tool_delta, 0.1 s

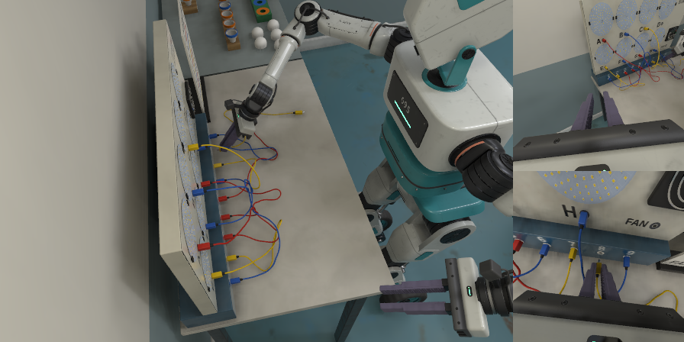R -196 1027 860, -57 82 -10, -18 0 98, 12. L 203 781 235, -86 50 14, 16 0 99, 24. Base. Camera 1087, -6 81 59, 100 8 0

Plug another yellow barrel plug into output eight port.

R501501502499500501488 L500500500500500500500 B500500500
